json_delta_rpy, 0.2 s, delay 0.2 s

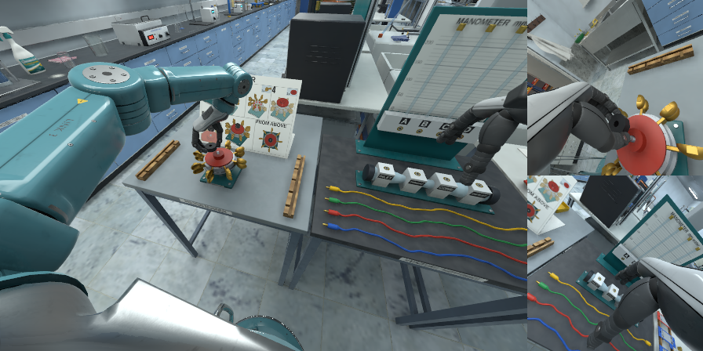R 497 -222 1147, 0 0 -100, 100 0 0, 96, tips 15 -12 123, 21 106 124, 4 106 125. L 535 355 991, -1 0 -100, 70 -71 -1, 30, tips 15 -25 124, 21 -70 125, 4 -69 125. Base. Camera 142 26 1366, 64 23 -74, 34 -94 0

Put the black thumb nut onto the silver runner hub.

{"left": {"position": {"x": 0.4, "y": -0.6, "z": -0.1}, "rotation": {"roll": 0.0, "pitch": 0.0, "yaw": 0.4}, "grip": 0.16}}
